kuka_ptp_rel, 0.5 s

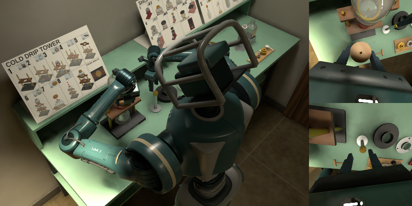R joints 67 44 -72 89 -107 91 24, 505 -239 184, 0 1 -100, 32 -95 -1, 46. L joints 71 19 -68 110 -118 100 54, 437 4 298, 29 -14 -95, -45 -89 0, 56. Torso joints 446. Base. Camera -278 529 1244, 48 -48 -74, -70 -71 0

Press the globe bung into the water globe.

R: PTP_REL {A1 -1.37, A2 -0.41, A3 -0.56, A4 -2.36, A5 -0.23, A6 -1.74, A7 -1.92}
L: PTP_REL {A1 15.50, A2 -10.32, A3 -0.92, A4 -23.40, A5 7.16, A6 0.69, A7 1.07}
L: GRIP(44.5)
SET_torso({t1 1.2})
